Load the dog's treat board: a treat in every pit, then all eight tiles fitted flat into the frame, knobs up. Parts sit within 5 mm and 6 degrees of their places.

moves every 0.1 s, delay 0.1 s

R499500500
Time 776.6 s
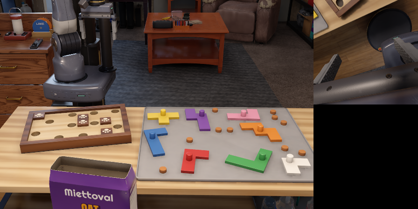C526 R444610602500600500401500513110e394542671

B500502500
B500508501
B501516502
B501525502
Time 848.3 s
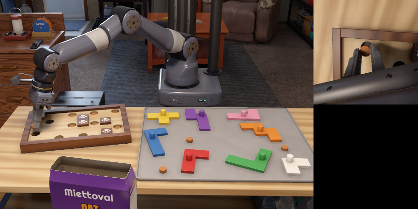C526 R395666530473595484451501587020e470591598

R501512501
R501507501
R501503501500500500506
hold
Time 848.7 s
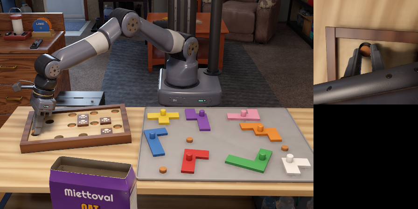C526 R395671530473595484451501587020e469592597

hold
hold
R500497500
R500490501
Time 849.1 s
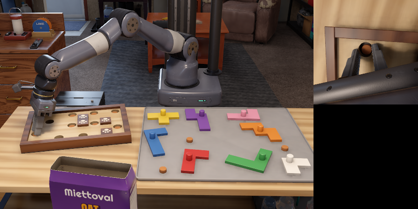C526 R395671530473595484451501587026e469592597

R504484500500500500510
R519480493500499500500
R537483484501497499500
R550489478501492499500
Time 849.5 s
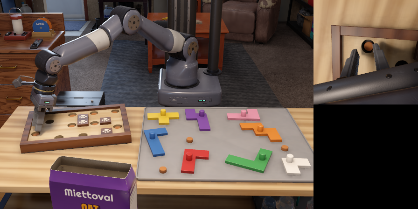C526 R400664528473595484449500586036e474587597

R556496476501487498500
R559499475501485498500
R559499475502485498500
R558499475502486498500
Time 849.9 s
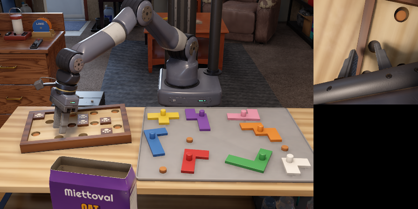C526 R425663517479596481434500575036e485580593

R558499474501486498500
R558500476502486498500
R557499476502485498500
R559499475502485498500
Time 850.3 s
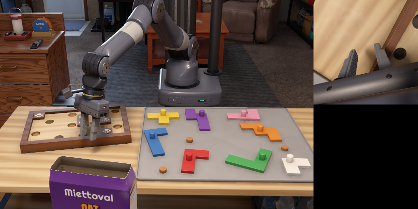C526 R450663505485597480419500559036e496578589

R557499475502485498500
R557499476502485498500
R557499476502486499500
R556499476502486499500
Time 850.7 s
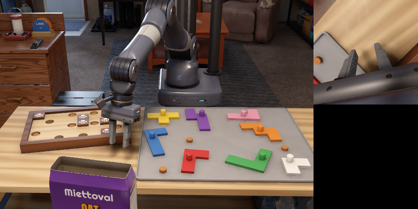C526 R476663494492598481408500539036e506581583

R556500476502486499500
R548502480501489499500
R537504485501493499500
R523505490
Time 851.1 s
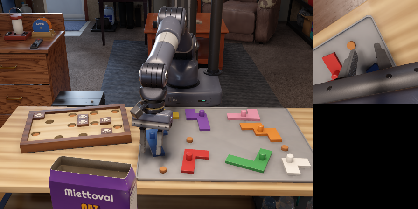C526 R498663484496598483402500522036e515589576

R513506494
R505503499499500500500
hold
R500499501
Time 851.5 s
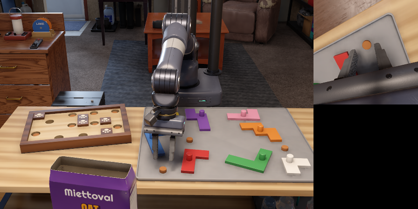C526 R504666482497598483402500521036e517590575

hold
hold
R499499501
R498499501
R498499501
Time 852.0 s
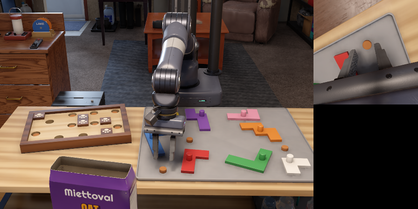C526 R503666482497598483402500521036e517590575

hold
hold
R499505501
R499510501
R500516501
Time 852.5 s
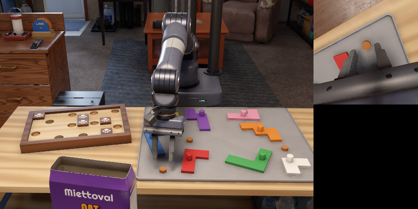C526 R503667482497598483402500521036e516591575

R500519501
R500516500
R500510500
R500504501
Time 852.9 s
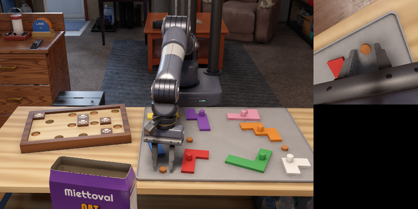C526 R503674482497598483402500521036e516594573

hold
hold
R500499501501500500482
hold
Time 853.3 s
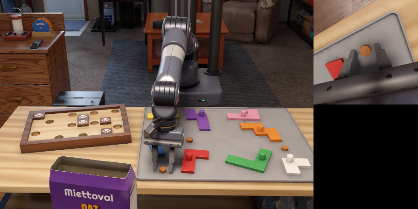C526 R503675482497598483402500521036e516594573

hold
hold
hold
hold
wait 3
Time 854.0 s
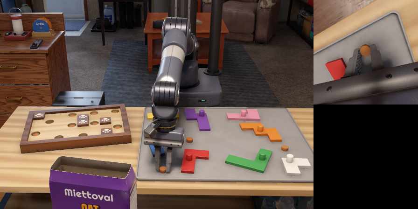C526 R503675482497599484402500521020e516594573

hold
R500491501
R499482502
R490471506
R478466512
R462475519499499500500
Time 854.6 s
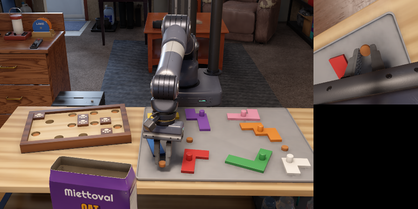C526 R500666483496599483402500521020e514588576

R451489525
R445497527
R444499528
R445500528
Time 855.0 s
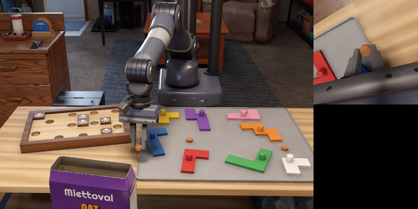C526 R479662494497598483402500520020e504581584

R446499527500499500500
R445499527
R444499528
R445499528
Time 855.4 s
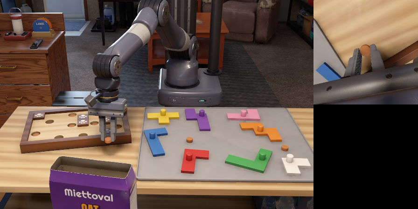C526 R454662505497598483402500519020e492580589

R446499527
R446499527
R448500526500499501500
R455502523
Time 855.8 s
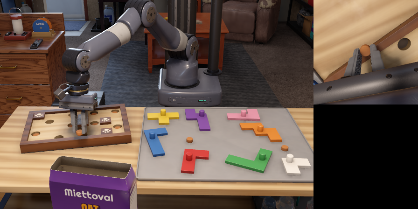C526 R430662517497598483402500519020e480584594

R465504518
R477504512
R488505507
R495503503
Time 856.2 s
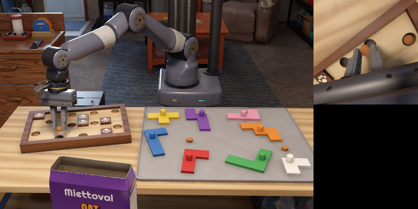C526 R416664523497598483402500518020e474588596

hold
R501499501
hold
R501500501
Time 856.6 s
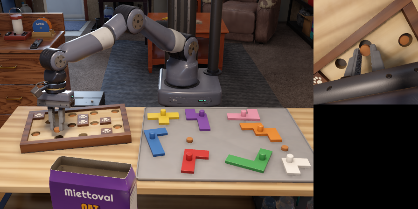C526 R416664524496598483402500518020e474588596

R501506501
R501512501
R501514501
R501512501
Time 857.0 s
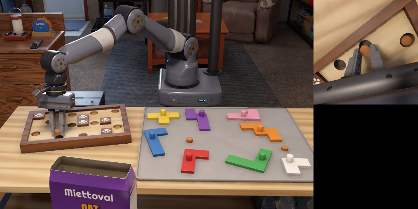C526 R416668524496598483402500518020e473590595

R500506500
R500502500500500500506
hold
hold
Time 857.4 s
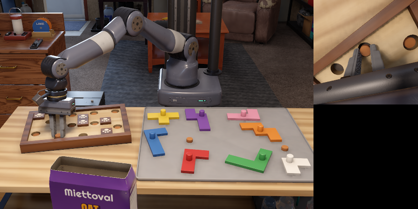C526 R416671524497598483402500518026e473591595

hold
R501498501
R501491501
R504484501500500500510
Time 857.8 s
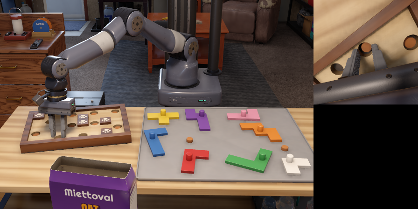C526 R416671524497598483402500518026e473590595

R518480501
R535481501
R549487501501500500500
R557495501503500499500
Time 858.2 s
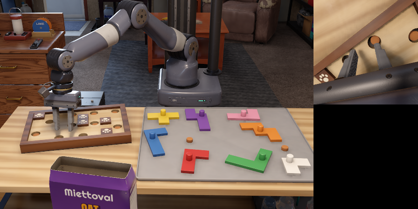C526 R426663524496598483402500518036e482579597

R560499501503500499500
R560500501503500499500
R561499501503500499500
R560499501503500499500
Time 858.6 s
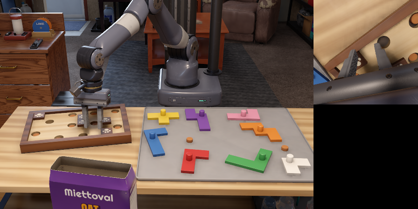C526 R452663524498599487402500518036e495569598

R561499501504500499500
R560499501504500499500
R561500501503500499500
R559499501503500499500
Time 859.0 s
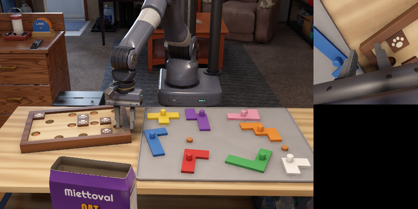C526 R479662524498600493402500518036e508563599

R558499501503500499500
R560500501503500499500
R559500500503500499500
R555500500503500499500
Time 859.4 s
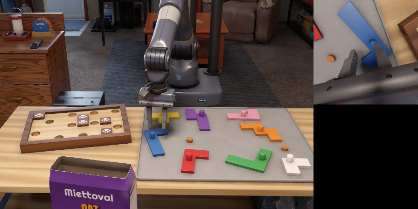C526 R505663524499600497402499518036e519561599

R547502501502500499500
R537505501501500499500
R524507500
R512507500
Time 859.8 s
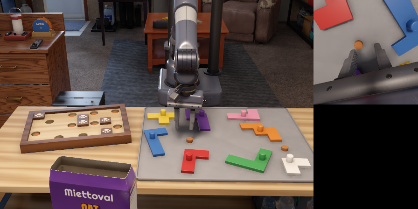C526 R525664524499600500402500518036e526562597

R504504501
hold
hold
R499504501
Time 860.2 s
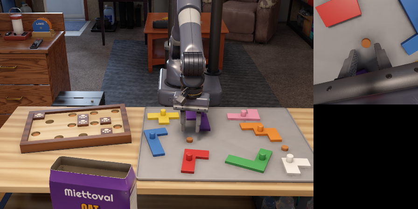C526 R526666524500600500402500518036e527563597

R499510501
R499516501
R499518500
R500515500
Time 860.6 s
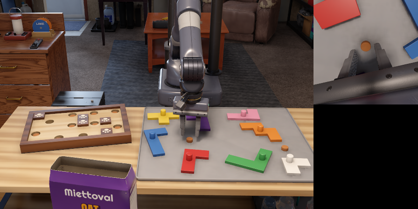C526 R526672524500600500402500518036e527565594

R500509501
hold
hold
R499499501500500500482
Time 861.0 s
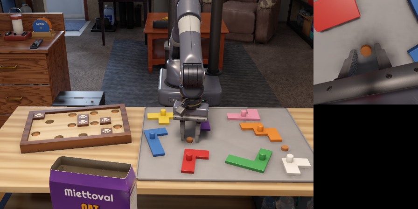C526 R526675524500600500402500518036e527566593

hold
hold
hold
hold
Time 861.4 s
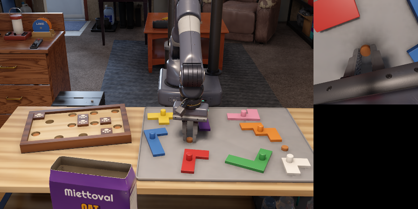C526 R526675524500600500402500518020e527566593

hold
R500491501
R498481501
R486470501
R470466502
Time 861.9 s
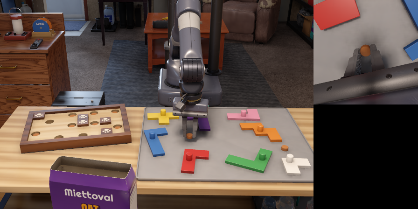C526 R524668524500600500402500518020e526563596

R453476503
R440490504
R436498504
R434499504
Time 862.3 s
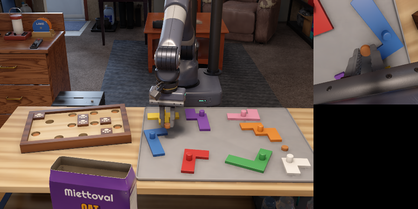C526 R500661525500600500402500518020e515562599

R435500503
R435500503
R436499503
R436499504
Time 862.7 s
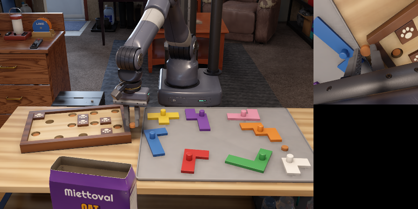C526 R471661526500600500402500518020e502567597

R436500504
R438500503
R445501503
R456503502
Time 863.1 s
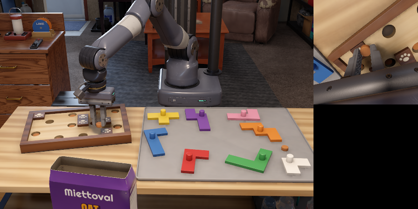C526 R444662527500600500402500518020e488576595

R471504502
R483505502
R494503501
hold
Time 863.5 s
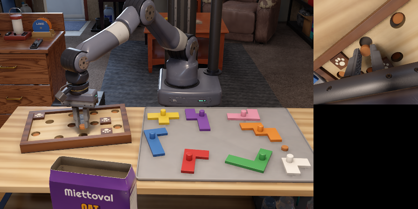C526 R435664527500600500402500518020e483581594

hold
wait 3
R501499500
hold
R501499501
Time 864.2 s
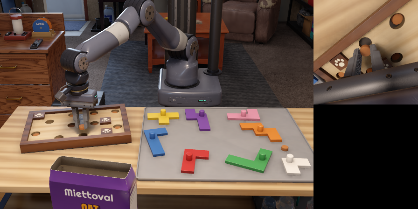C526 R436664527500600500402500518020e484581594

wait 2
R500507500
R500514500
R501516501
R501513501499500500500
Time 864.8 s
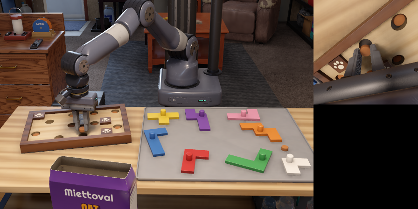C526 R436668527500600500402500518020e483583593

R501508501
R500503501500500500506
hold
hold
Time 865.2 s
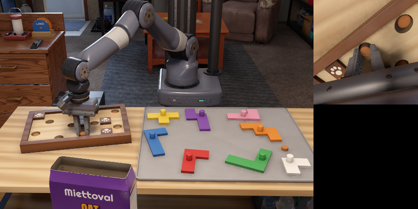C526 R436671527500600500402500518025e483583592

hold
R500498501
R500491501
R503484501500500500510
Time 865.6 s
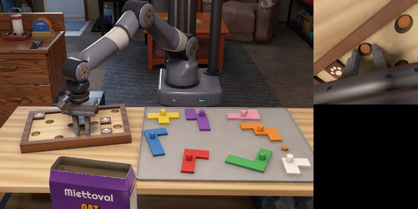C526 R436671527500600500402500518026e483583593

R519480499
R537479497
R551486495
R558495495
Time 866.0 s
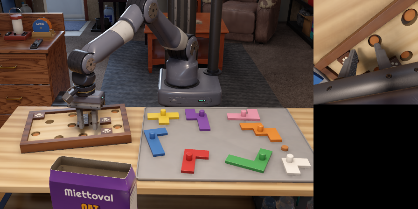C526 R446663526500600500402500518036e491575594

R561499495
R561499495
R561499495
R560499495
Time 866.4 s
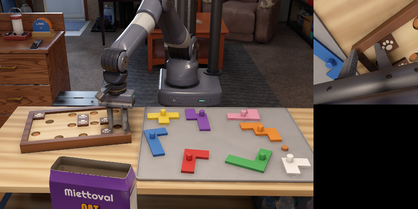C526 R473662523500600500402500518036e504568595

R561500494
R560500494
R561499495
R560499495
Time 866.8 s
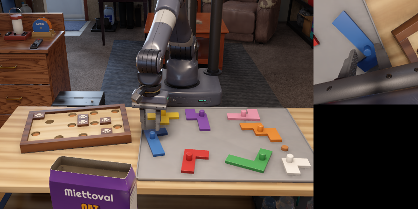C526 R500663520500600500402500518036e517565595

R560499495
R560499494
R559499494
R559500494
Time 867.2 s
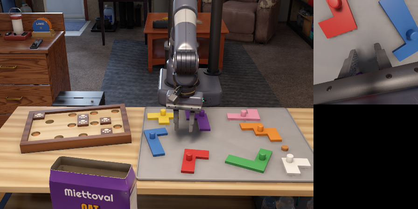C526 R527662518500600500402500518036e529565594

R560499494
R560499495
R561499495
R560499494
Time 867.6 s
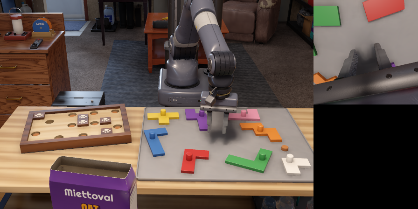C526 R554662515500600500402500518036e541569591

R559499494
R560499494
R560500494
R558501494
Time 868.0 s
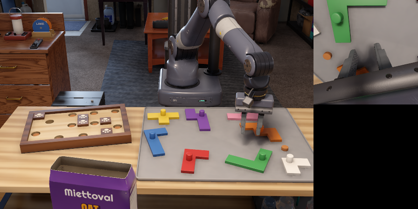C526 R581662512500600500402500518036e554578587

R548502496
R538504497
R524506498
R512506499
